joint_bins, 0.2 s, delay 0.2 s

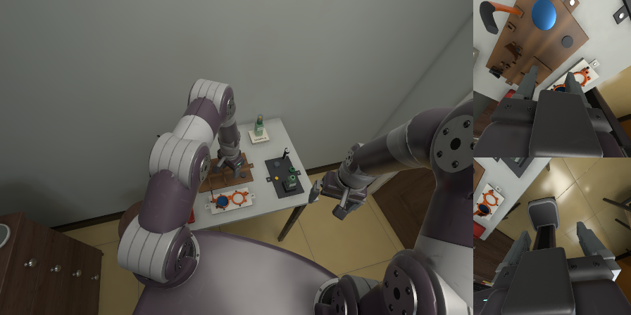R joints -6 5 26 124 0 24 6, 330 -162 312, 0 0 -100, 0 -100 0, 94. L joints -1 62 15 88 -1 15 -25, 470 185 94, 0 0 -100, -46 -89 -1, 57. Torso joints 890. Base. Camera 10 20 933, 53 16 -84, 29 -96 0

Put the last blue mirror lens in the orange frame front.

128 128 128 128 128 128 128 255 124 151 116 96 131 148 81 156 128 128 128 128
